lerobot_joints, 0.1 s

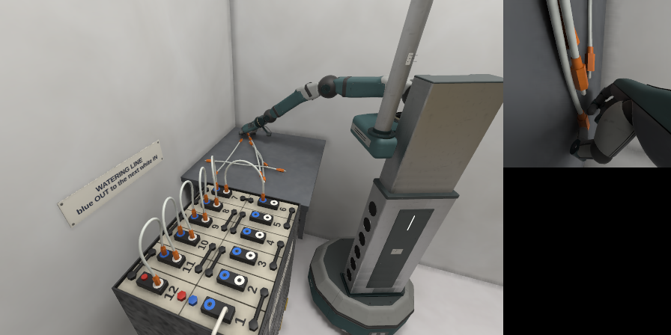R joints -55 87 42 -4 -57, 544 648 845, 67 8 -73, -12 99 0, 14, tips 17 26 106, 17 68 108, 6 43 74. Torso joints 744. Base. Camera -828 640 1479, 84 -1 -54, -2 -100 -1
{"j1.pos": -54.7, "j2.pos": 87.4, "j3.pos": 42.2, "j4.pos": -3.5, "j5.pos": -57.0, "grip.pos": 15, "thumb_x.pos": 17.2, "thumb_y.pos": 26.3, "thumb_z.pos": 106.4, "index_x.pos": 17.4, "index_y.pos": 67.6, "index_z.pos": 108.0, "middle_x.pos": 6.5, "middle_y.pos": 43.3, "middle_z.pos": 74.4, "t1.pos": 744.5, "forward.pos": 0.0, "left.pos": 0.0, "turn_left.pos": 0.0}

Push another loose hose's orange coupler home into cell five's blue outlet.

{"j1.pos": -54.7, "j2.pos": 88.3, "j3.pos": 41.1, "j4.pos": -3.4, "j5.pos": -57.0, "grip.pos": 15, "thumb_x.pos": 17.0, "thumb_y.pos": 26.5, "thumb_z.pos": 106.9, "index_x.pos": 17.5, "index_y.pos": 67.7, "index_z.pos": 108.0, "middle_x.pos": 6.5, "middle_y.pos": 43.3, "middle_z.pos": 74.5, "t1.pos": 744.5, "forward.pos": 0.0, "left.pos": 0.0, "turn_left.pos": 0.0}
